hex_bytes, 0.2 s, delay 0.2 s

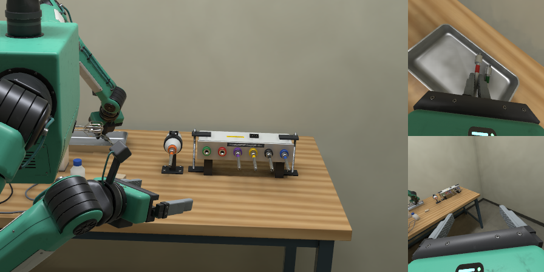R -60 511 1103, 59 25 77, 79 1 -61, 110. L -344 842 2312, -30 80 51, 85 -1 52, 9. Base. Camera 883, 1 34 94, 100 -4 0

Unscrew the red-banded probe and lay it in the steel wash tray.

8018018058008008000007E17FD83E800800800D38800800800
